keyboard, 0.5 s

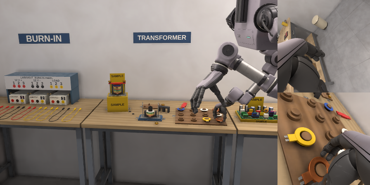R 544 661 1759, 0 100 0, -51 0 86, 59, tips 15 8 125, 24 83 125, 5 82 125, -11 40 66, -27 38 59. L 270 335 1012, 17 95 -28, 99 -16 5, 96, tips 15 12 123, 26 -105 124, 5 -106 125, -16 -106 122, -40 -102 103. Base. Camera 686, 0 26 97, 100 2 0

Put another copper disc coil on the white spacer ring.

R> f2 x25 thumb 1 11 -1 index 0 -6 0 middle 0 -6 -1 ring 0 0 -3 little 0 0 -4
